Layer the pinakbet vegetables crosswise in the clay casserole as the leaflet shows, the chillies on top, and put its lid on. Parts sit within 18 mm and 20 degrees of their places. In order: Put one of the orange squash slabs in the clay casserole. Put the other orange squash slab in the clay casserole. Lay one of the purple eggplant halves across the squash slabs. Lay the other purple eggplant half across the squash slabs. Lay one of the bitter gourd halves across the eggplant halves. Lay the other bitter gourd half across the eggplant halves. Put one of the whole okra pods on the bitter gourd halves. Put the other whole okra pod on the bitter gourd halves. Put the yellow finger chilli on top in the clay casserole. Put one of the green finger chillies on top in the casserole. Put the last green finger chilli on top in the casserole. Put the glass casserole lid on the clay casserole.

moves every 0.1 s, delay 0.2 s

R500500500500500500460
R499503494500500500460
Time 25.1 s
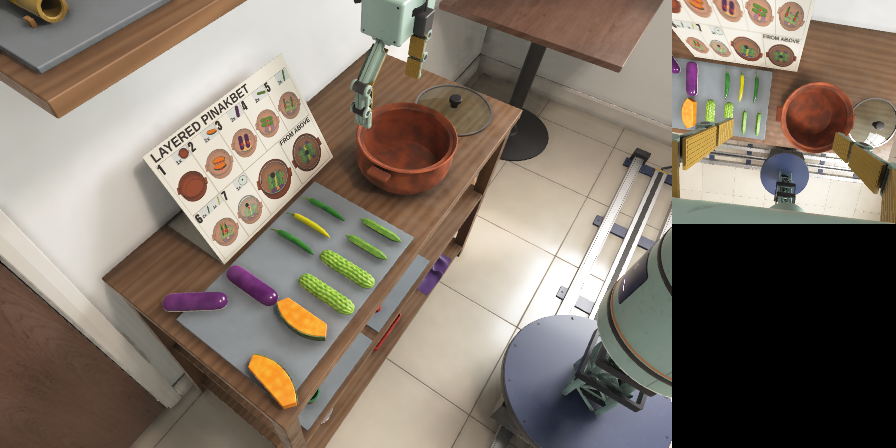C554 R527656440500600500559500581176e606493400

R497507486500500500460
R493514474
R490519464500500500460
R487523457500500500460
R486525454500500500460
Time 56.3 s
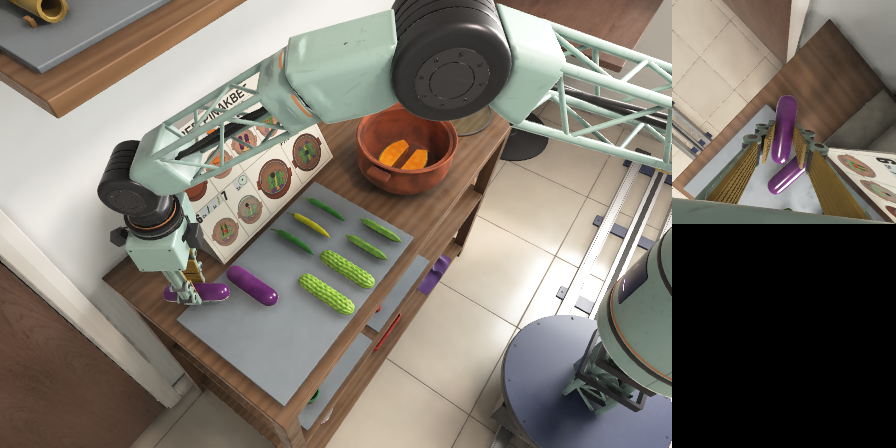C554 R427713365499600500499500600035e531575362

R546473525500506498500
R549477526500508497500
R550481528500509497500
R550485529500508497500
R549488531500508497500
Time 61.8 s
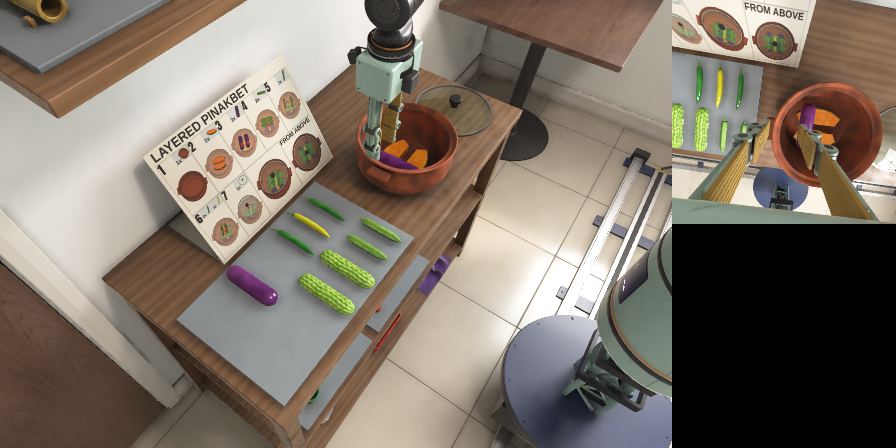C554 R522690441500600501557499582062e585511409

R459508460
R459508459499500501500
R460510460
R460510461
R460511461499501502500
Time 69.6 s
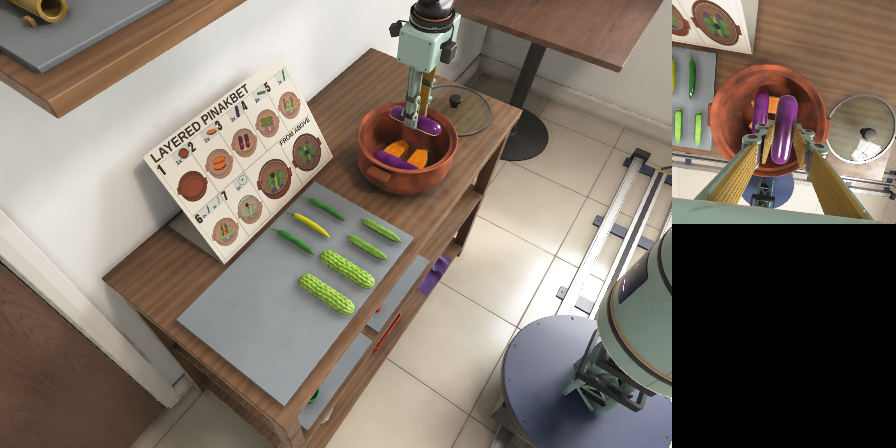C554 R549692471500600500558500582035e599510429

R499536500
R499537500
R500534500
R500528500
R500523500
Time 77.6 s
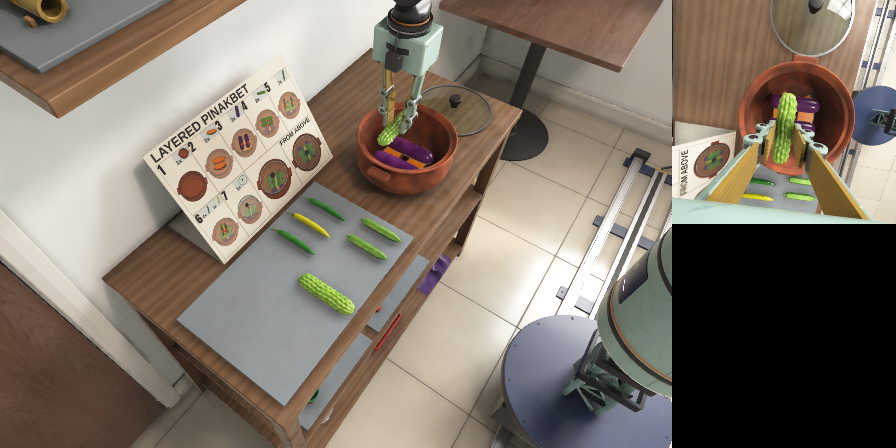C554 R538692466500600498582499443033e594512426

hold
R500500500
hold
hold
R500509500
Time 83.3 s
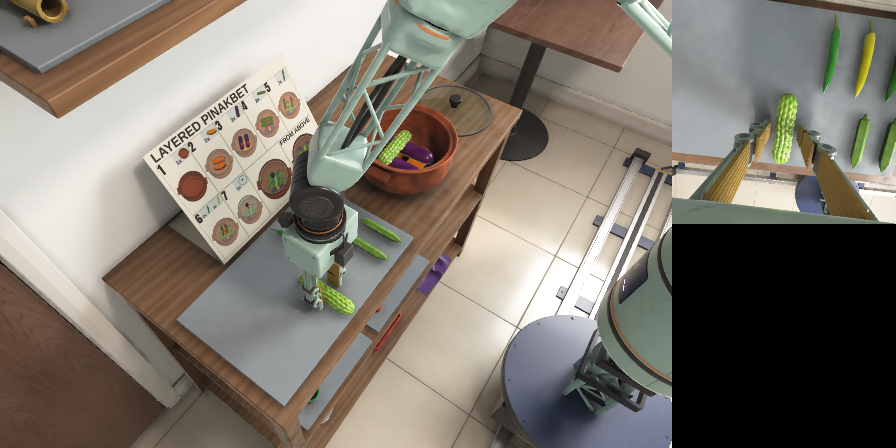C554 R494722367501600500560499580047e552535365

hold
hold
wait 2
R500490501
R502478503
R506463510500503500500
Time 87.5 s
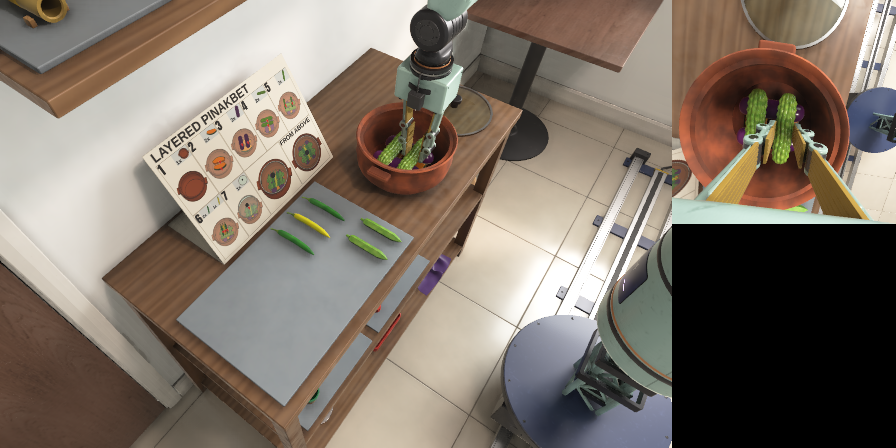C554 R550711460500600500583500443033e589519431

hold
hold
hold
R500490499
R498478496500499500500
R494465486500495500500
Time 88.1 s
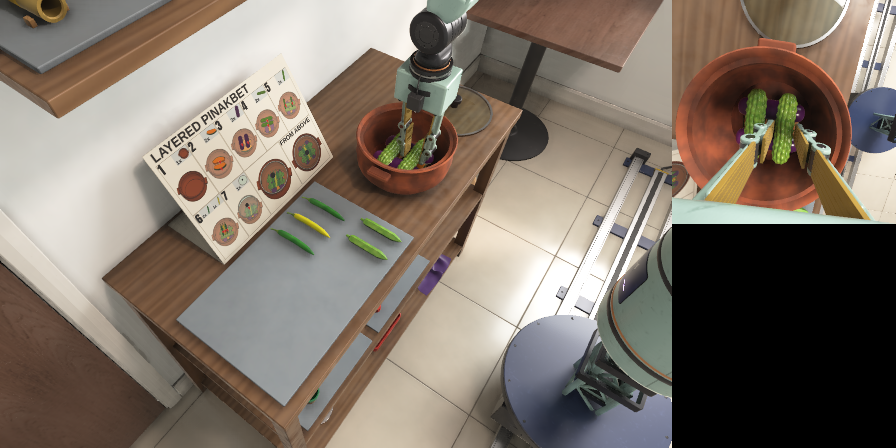C554 R550712460500600500583500443040e589519431

R489460476500489500500
R484461468500477500500
R482467464500467499500
R480476461499461499500
R480481458499460499500
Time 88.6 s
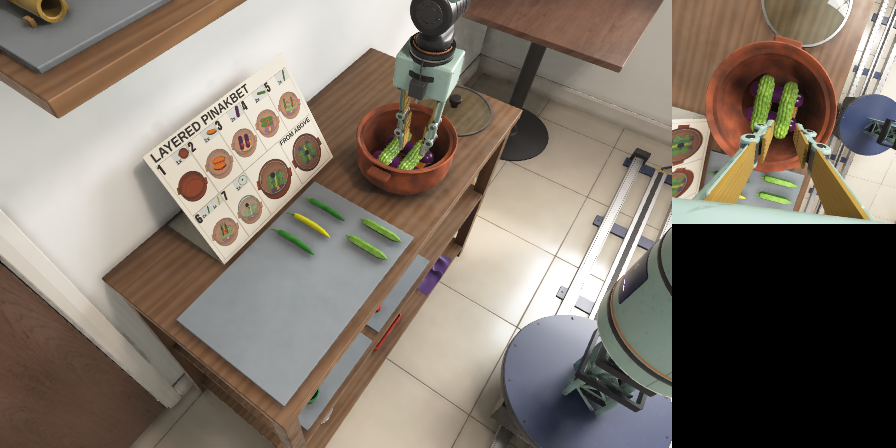C554 R546696451499600501591501458040e595508419

R480490457499460500500
R479500457499460500500
R479513458498459500500
R480523461498460500500
R482534465498462500500
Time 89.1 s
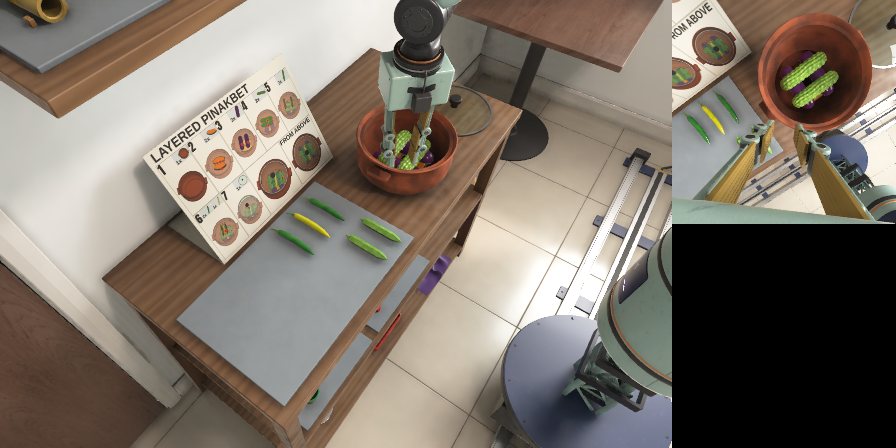C554 R536688431500600502596500527040e592503403

R485539469499466500500
R488540474499476501500
R490537479499488501500
R494528488499496501500
R497519494
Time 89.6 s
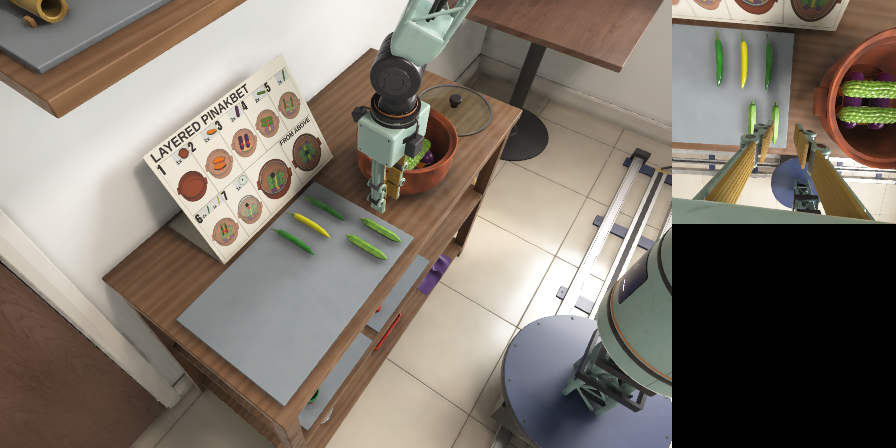C554 R527706412501600501561499579040e574516395

R500509499
hold
R500500500499500501500
hold
hold
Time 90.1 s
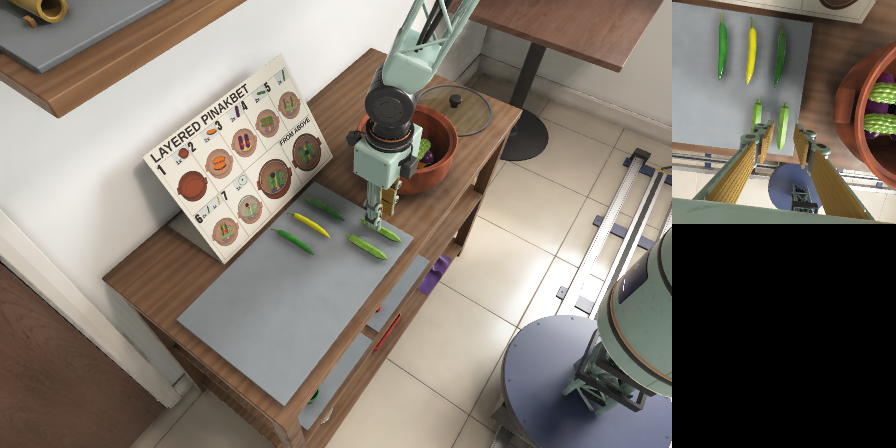C554 R526712410501600501560499580040e570520395

hold
R500508499
R500516498
R500521498
R501520499
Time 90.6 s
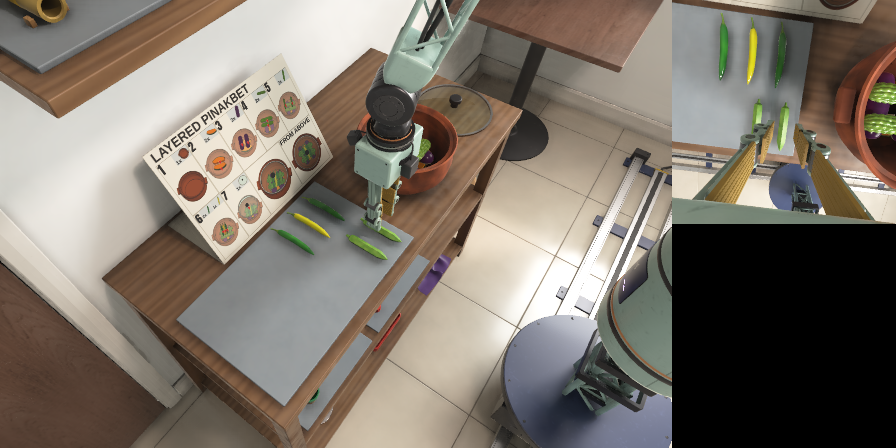C554 R526713410500600500560500580040e570520396

R500515500
R500509500
R500503500
hold
hold
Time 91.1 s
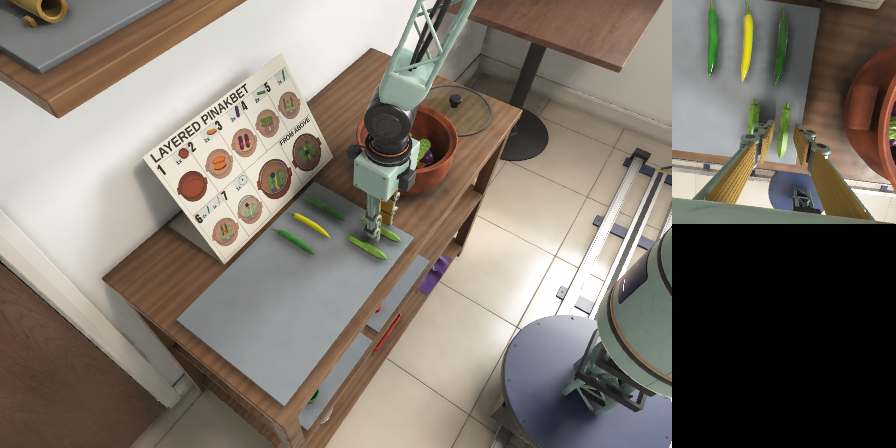C554 R526722409500600500560500580040e564527397

R500500500500500500468
R500501500
hold
hold
hold
hold
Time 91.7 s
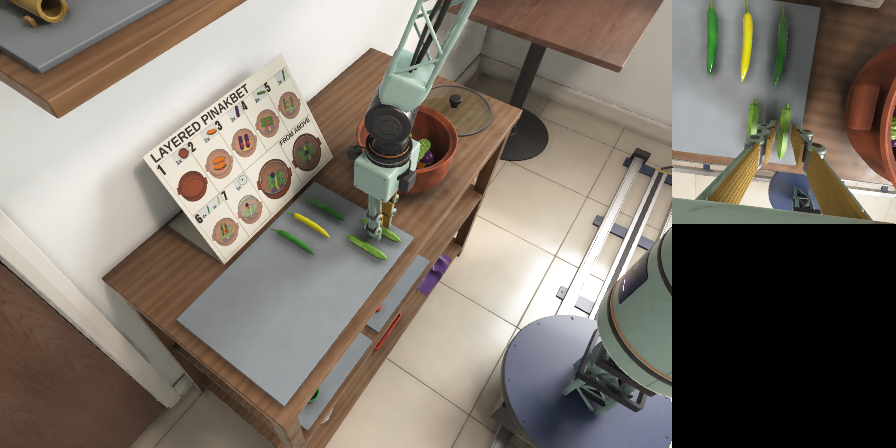C554 R526722409500600500560500580018e564527397

hold
hold
R500489501
R501476502
R503460506500499500500
R504451512
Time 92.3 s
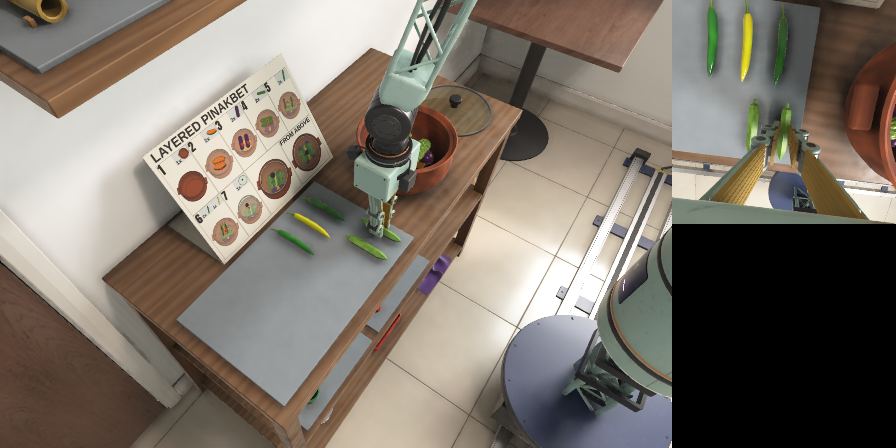C554 R526720410500600500560500580016e567523397

R506448521
R509452530
R512465541500499499500
R515475550
R516487556500499499500
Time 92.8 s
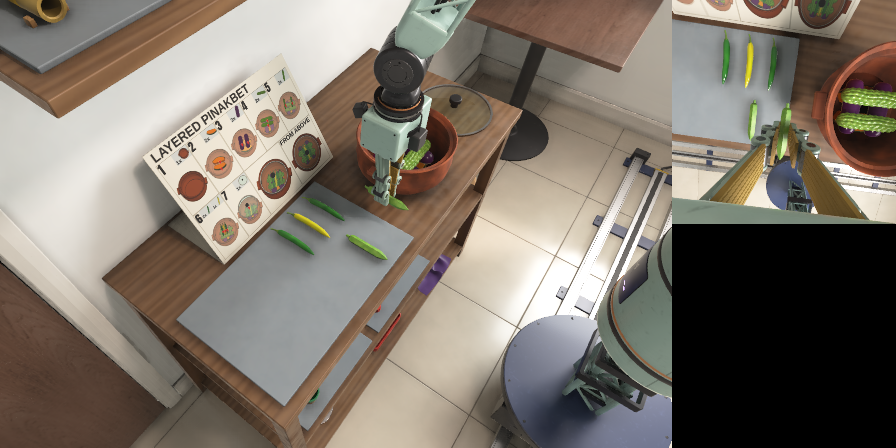C554 R529696419499600500559501581016e585507400

R517494557
R516500552501499499500
R514503545
R510504532
R506504520
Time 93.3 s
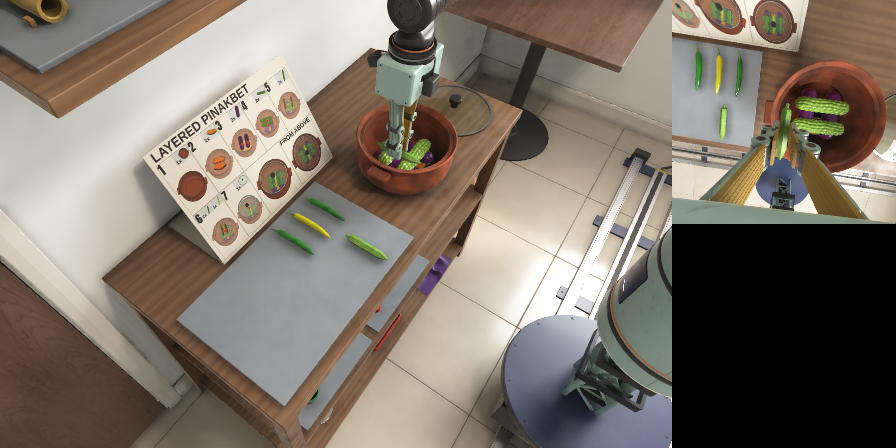C554 R536690444499600498557502582016e593507413

R503502509
hold
hold
hold
hold
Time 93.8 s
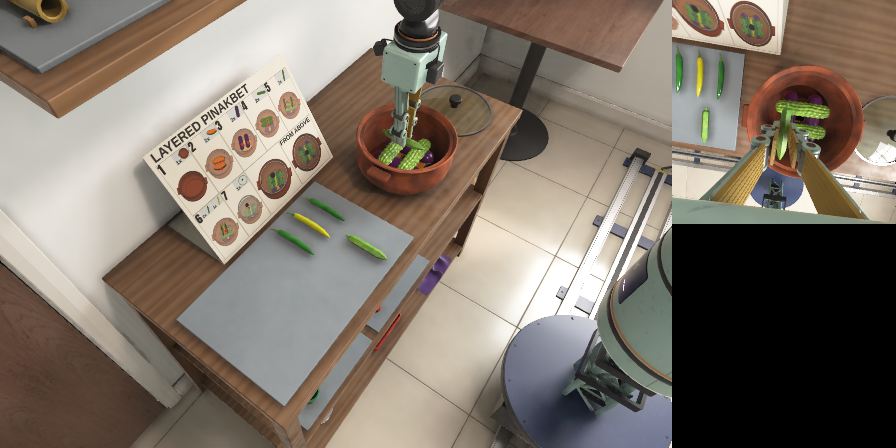C554 R540692454500600499557501582016e594508418

R499508500
R499516500
R499525500500499500500
R500528500
R500527500
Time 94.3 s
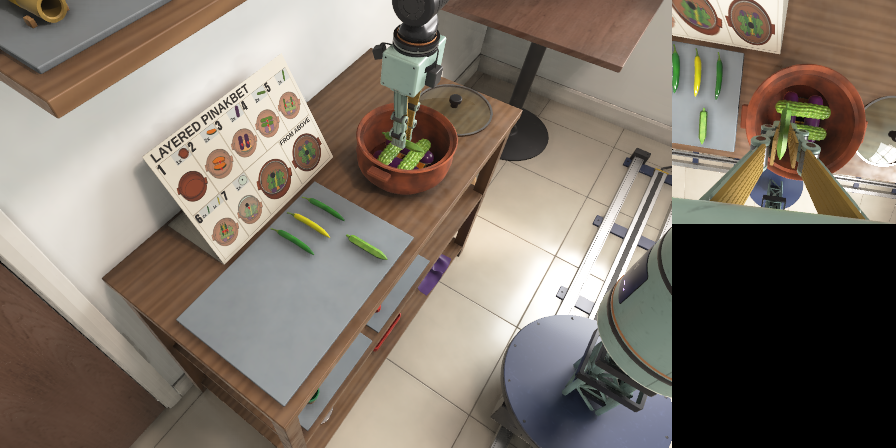C554 R539695454500600500557500582016e592510420

R500521500
R500513500
R500508500501500501510
R500504500500500500506
R500502499
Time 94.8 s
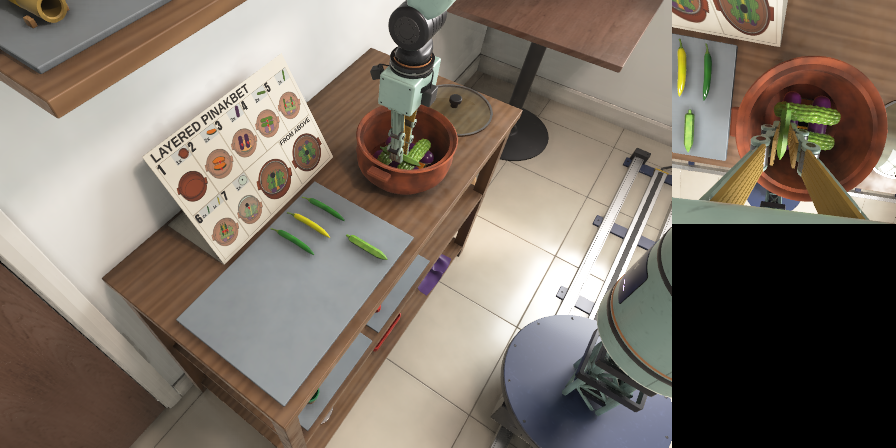C554 R539707454500600500556500583016e585518424

R500501500500500500500
hold
hold
hold
hold
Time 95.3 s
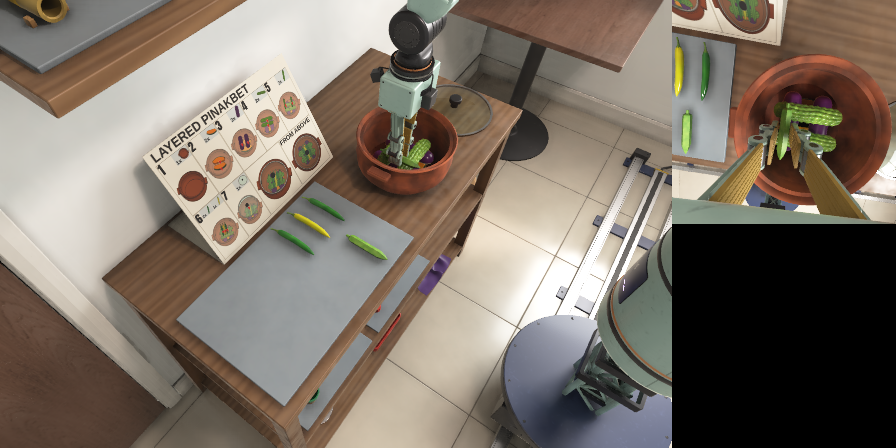C554 R539708454500600500556500583023e585518424

hold
R499490499
R498478495
R495465485
R490461474500500500517
R484469462
R481481453500501499500
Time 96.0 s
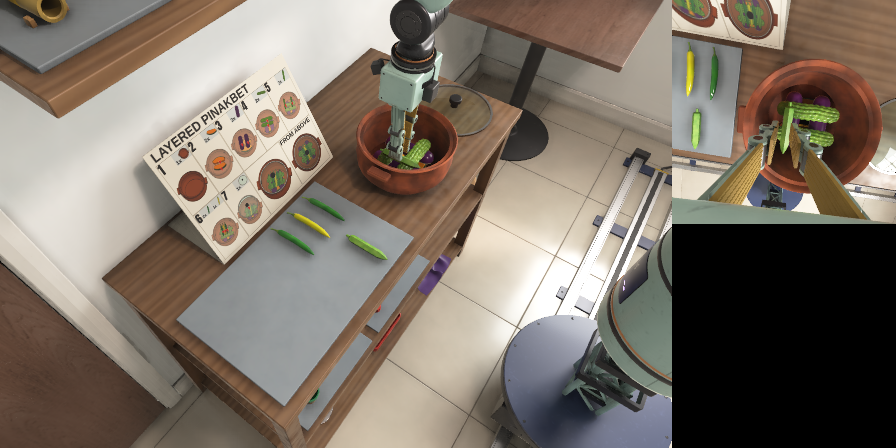C554 R538700451499600500556500583023e589513420

R479498449499502499500
R479509447
R479518448499501500500
R479523448499501500500
R480526450
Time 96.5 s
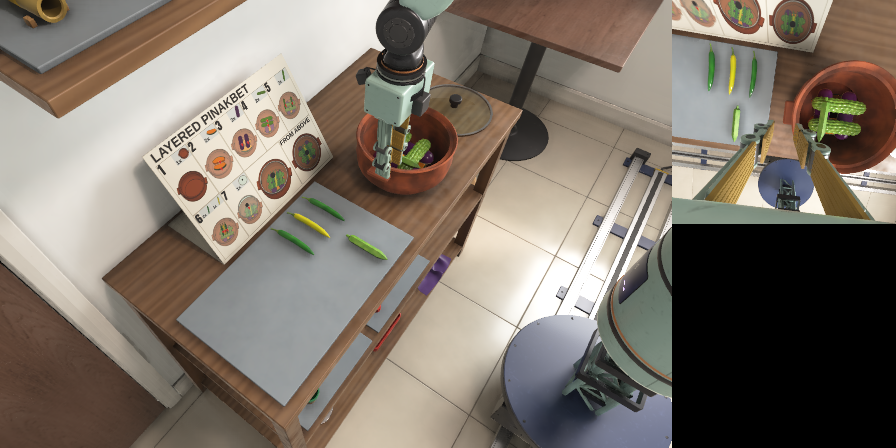C554 R529692428500600501558499582040e586508402

R481528453498501501500
R483529459498501501500
R486527467
R491522479
R496516490
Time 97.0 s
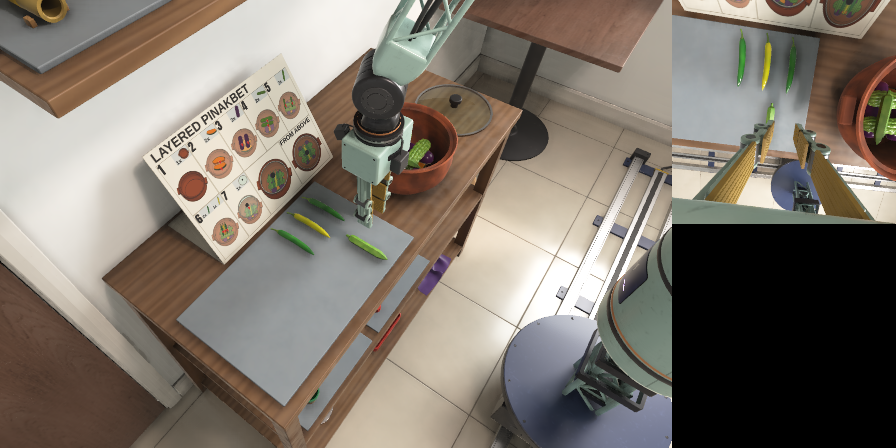C554 R519705404501600501560498580040e572516389

R499508497
hold
hold
R500500500
hold
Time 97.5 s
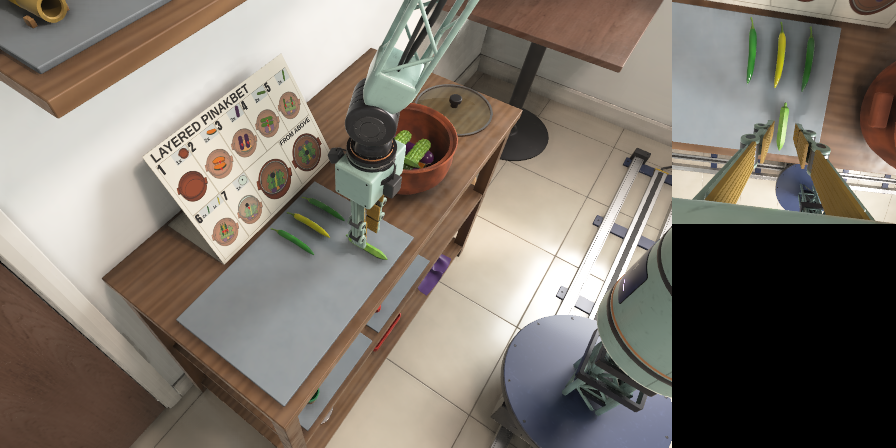C554 R517712398500600500560500580040e566521386

hold
R500508499
R500516498
R500522498
R500520499
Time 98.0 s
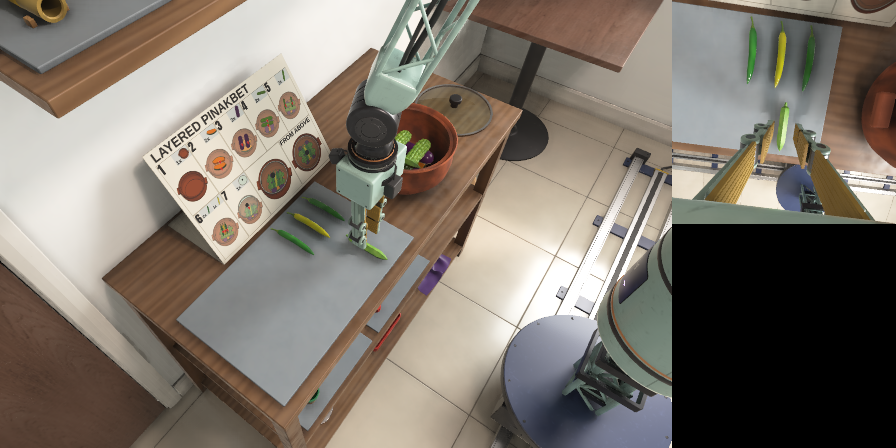C554 R517715398500600500560500580040e564523387

R500515500
R500510500500500500468
R500504500
R500501500
hold
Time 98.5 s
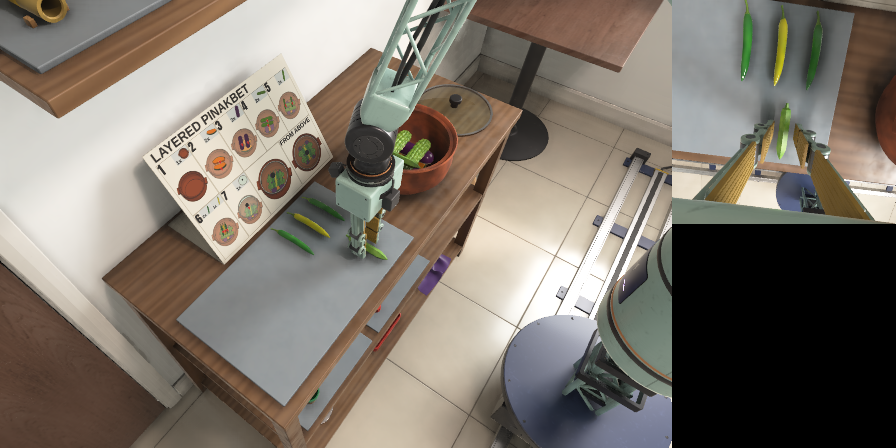C554 R517722397500600500560500580033e560528388

hold
hold
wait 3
R500490501
R501478503
R504462508
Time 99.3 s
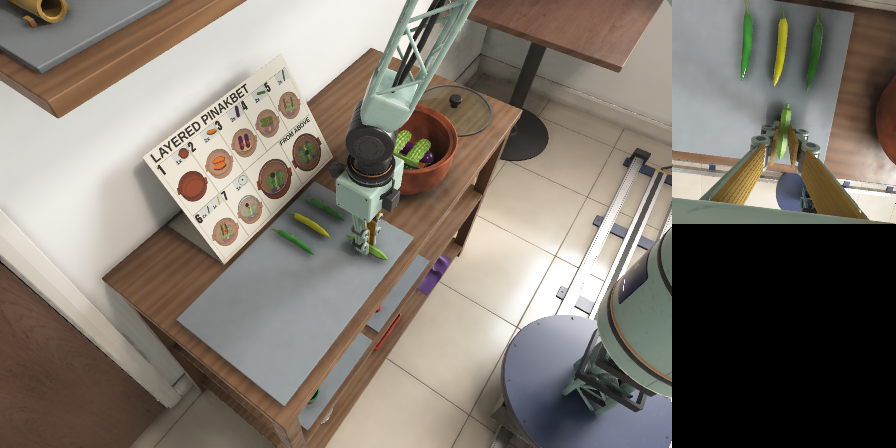C554 R517722397500600500560500580016e561528387

R507455515500500500500
R512454526
R516459535
R519468542499499499500
R521474546
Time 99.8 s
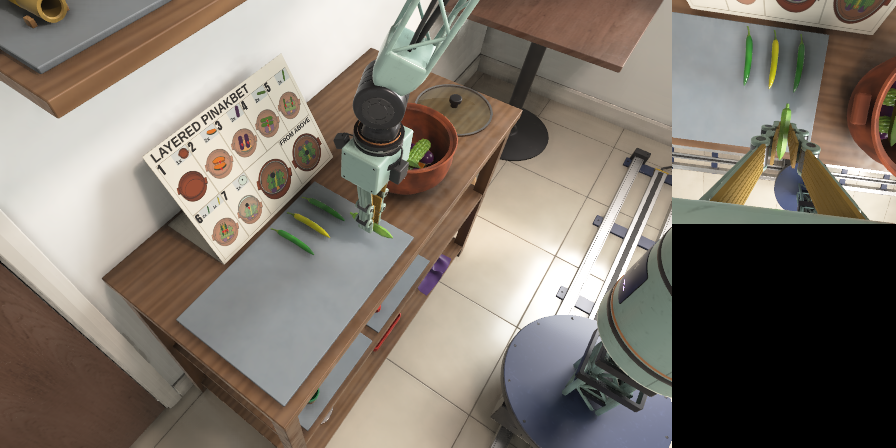C554 R520702405499600500559501580016e577512391

R524482550
R524488553
R524493553502499498500
R524496554
R525498553502499499500
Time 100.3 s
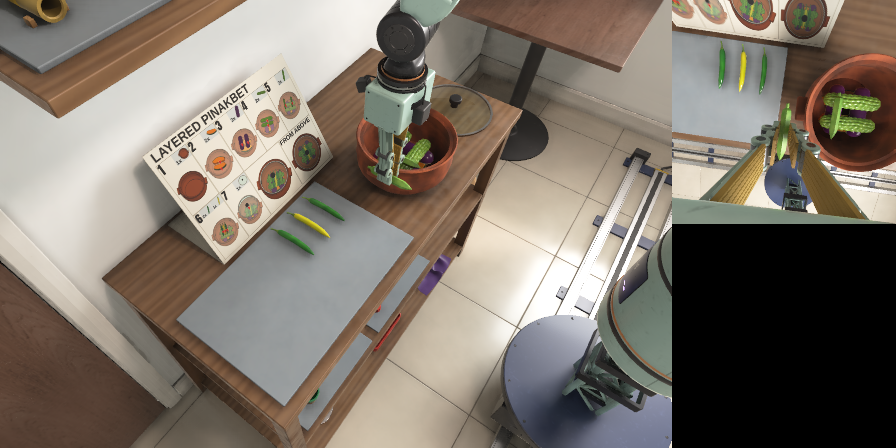C554 R530692427499600498559502581016e588507403

R525500554
R525501554
R524502553
R522504548
R519504540
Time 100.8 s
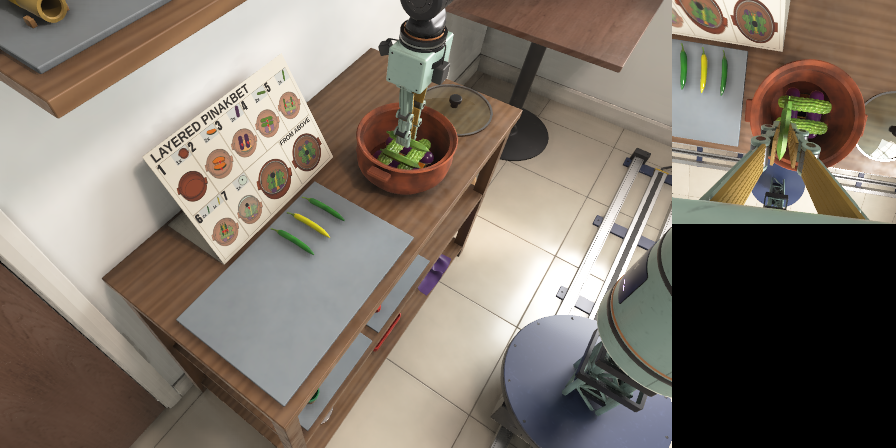C554 R543690454499600498557502582016e597507419

R513503528
R508502518
R504501508
hold
hold
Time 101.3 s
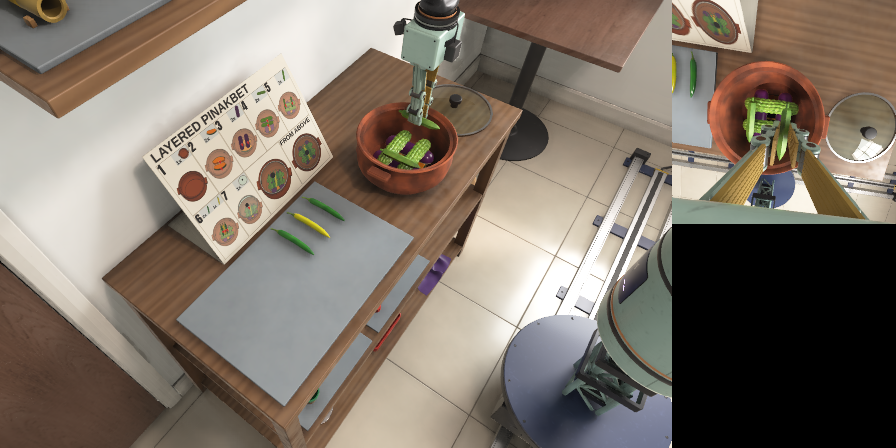C554 R551692472499600499558501582016e602509430

hold
hold
R499508500500499500500
R499516500
R499525500
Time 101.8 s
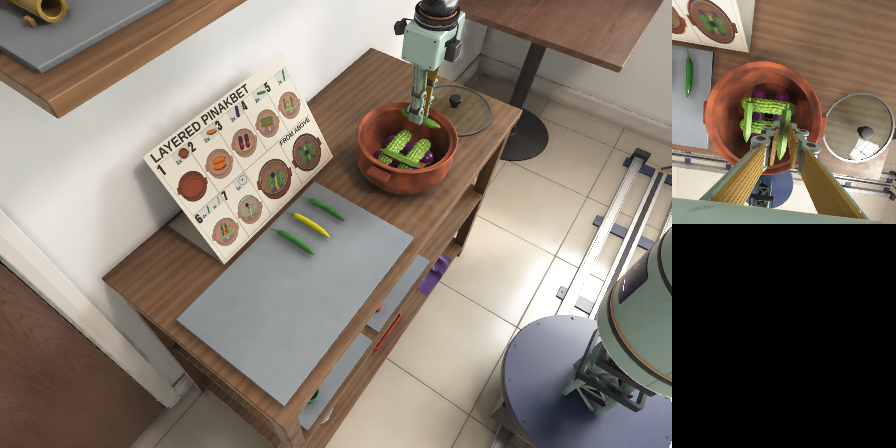C554 R551692472500600500557500582016e601510430

R500528500
R499527500
R500522500
R500513500
R500508500500499500510
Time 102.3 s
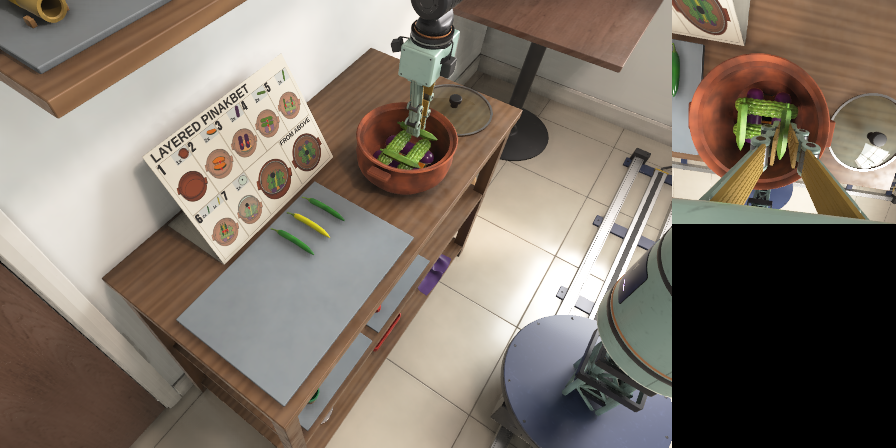C554 R551704473500600500557500582016e595518435

R500504500500499500506
R500502500
hold
hold
hold
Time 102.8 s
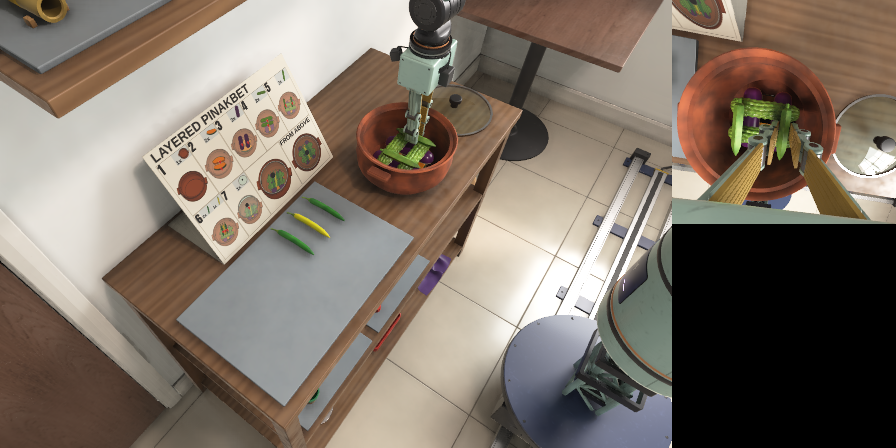C554 R551708472500600500556500583023e593519436

hold
R497491498
R493481496
R483472489
R472471483
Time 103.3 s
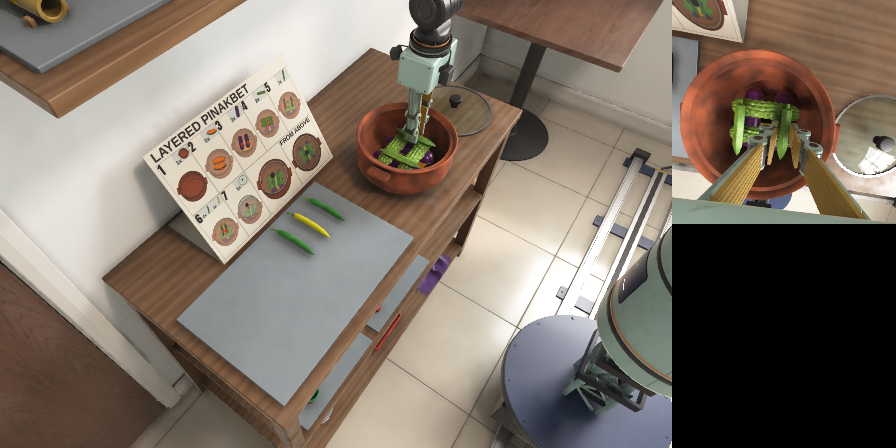C554 R550704472500600500556500583023e595517434

R462474476501499501500
R457479473501498502500
R454486472502498504500
R453490471502497504500
R453495470502497505500
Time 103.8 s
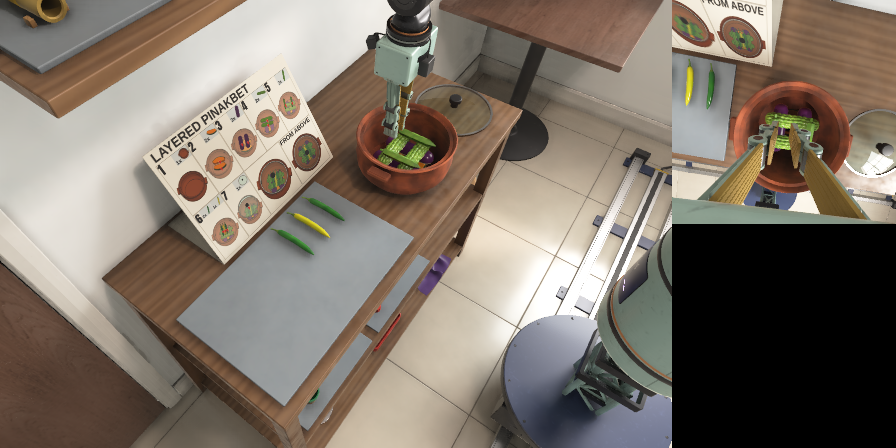C554 R533692462498600502555499584023e592512423

R452500470501497505500
R453505471501497505500
R453508471502497505500
R453513471502497506500
R454516471502497506500
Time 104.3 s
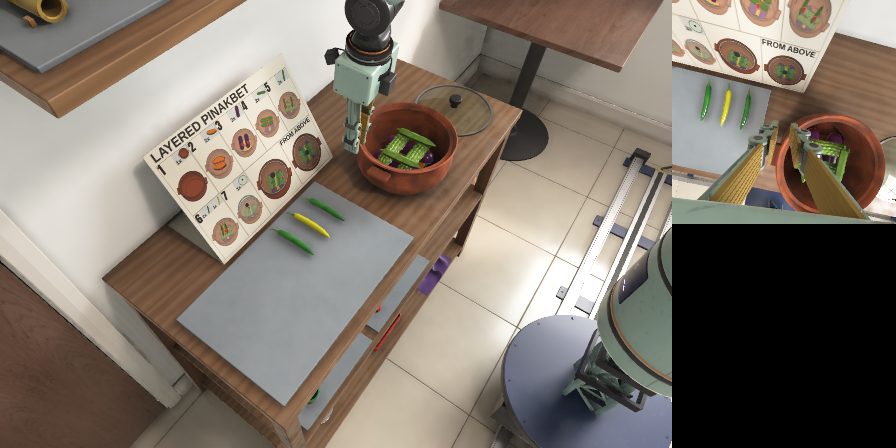C554 R509691446492600506551499586023e583514411

R455519473501497506500
R456522473501497506500
R456523474501497506500
R458525474501498505500
R465525478
